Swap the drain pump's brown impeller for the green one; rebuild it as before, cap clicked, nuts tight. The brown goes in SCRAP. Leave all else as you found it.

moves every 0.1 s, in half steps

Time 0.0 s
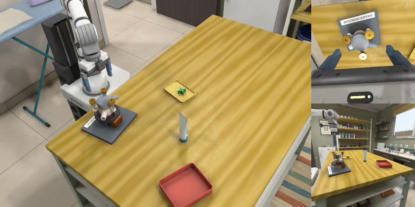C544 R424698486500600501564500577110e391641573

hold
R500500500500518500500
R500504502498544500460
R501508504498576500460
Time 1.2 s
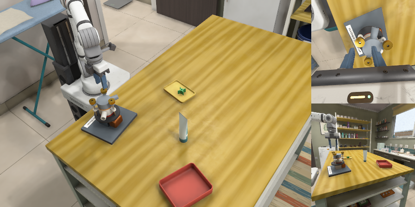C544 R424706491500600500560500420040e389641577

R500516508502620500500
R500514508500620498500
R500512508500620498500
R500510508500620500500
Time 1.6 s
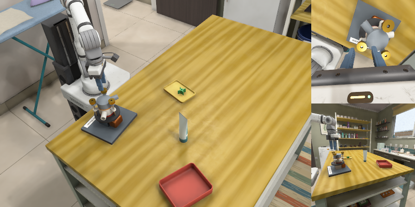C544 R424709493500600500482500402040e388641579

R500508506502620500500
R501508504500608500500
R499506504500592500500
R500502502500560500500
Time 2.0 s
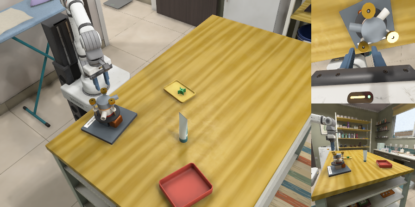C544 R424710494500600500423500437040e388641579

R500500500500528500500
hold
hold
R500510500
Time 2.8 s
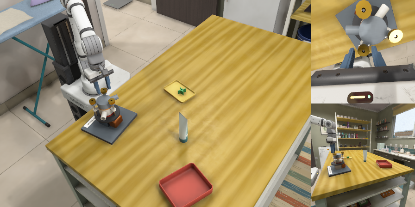C544 R424716494500600500419500441040e389641579

hold
hold
R500500500498500500460
hold
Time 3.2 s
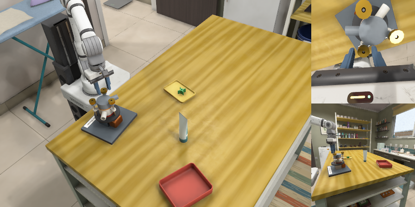C544 R424717494500600499419500441040e389641579

hold
hold
hold
hold
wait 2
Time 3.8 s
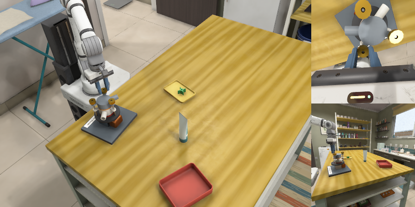C544 R424717494500600499419499441026e388641579

R501498502500452500500
R501498502500404500500
R501498502500374500500
R501498502500370502500
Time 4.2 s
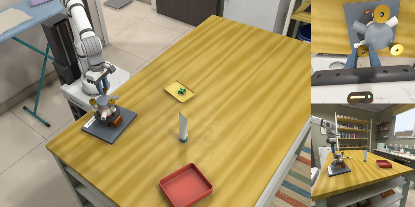C544 R424717494500600500458500409026e388641579

R502498500500368502500
R502498500500368502500
R502498500500368502500
R501498502498368501500
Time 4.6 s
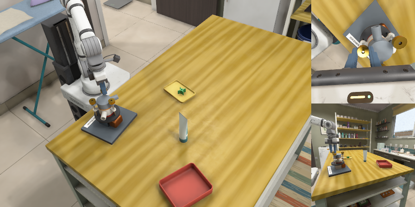C544 R424717494501600500545500411026e389641578

R501498502498368501500
R501498502498368501500
R502498500498368501500
R502498500498368501500
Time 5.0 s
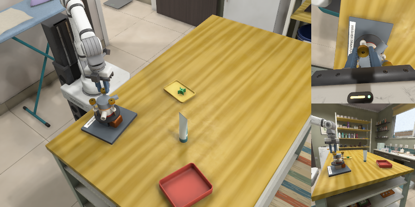C544 R424717494500600500598500480026e389641578

R502498500498368501500
R502498500498368501500
R501498502498368501500
R501498502498368501500
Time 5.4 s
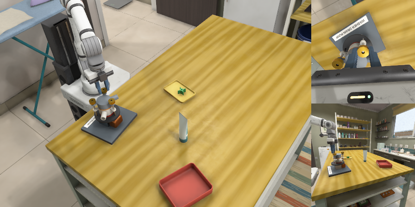C544 R424717494500600500577500564026e389641578

R502498500498368501500
R502498500498368501500
R502498500498368501500
R502498500498368501500
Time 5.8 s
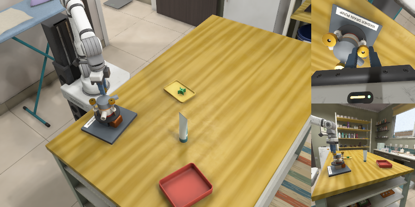C544 R424716494500600501497499600026e389641578

R502498500498368501500
R502498500496368501500
R502500500498368500500
R502500500498368500500
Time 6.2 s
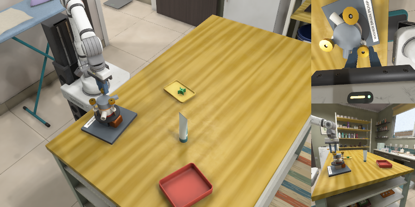C544 R424716494500600501420499560026e389641578

R502500500498368500500
R502500500498378500500
R502500500498420500500
R502500500498466500500
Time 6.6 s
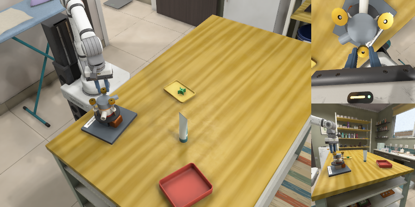C544 R424716494500600501401500486026e389641578

R502500500498492500500
hold
hold
R502500500498502500511
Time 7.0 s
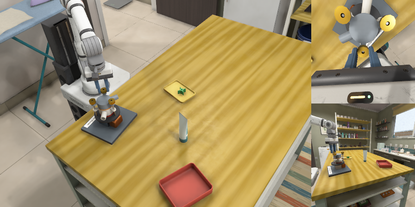C544 R424716494500600500402500482026e389641578

hold
hold
hold
R498498500500526500500
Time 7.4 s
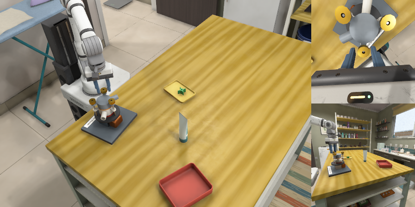C544 R424716494500600500401500484037e389641579

R498498500500572498500
R500500500500610498500
R500500500500626498500
R500500500500630500500
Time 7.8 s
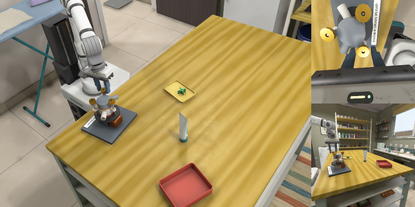C544 R424716494500600500416501555037e388641579

R500500500500630500500
R500500500500630498500
R500500500500630498500
R500500500502630499500
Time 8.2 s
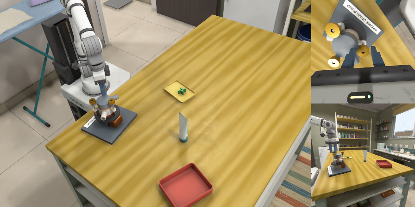C544 R424716494500600499490501600037e388641579

R500500500502630499500
R500500500500632498500
R500498500500632500500
R500498500502630500500
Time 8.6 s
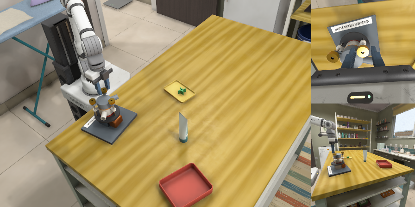C544 R424716494500600499572500569037e388641579

R500500500502630499500
R500500500500630498500
R500500500500630498500
R500500500500630498500
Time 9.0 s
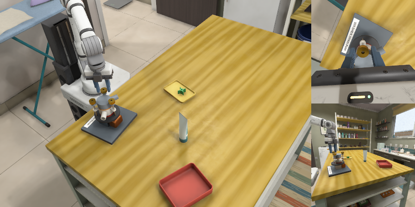C544 R424716494500600500599500487037e389641579

R500500500500632500500
R500500500500632500500
R500500500500630498500
R500500500500630498500
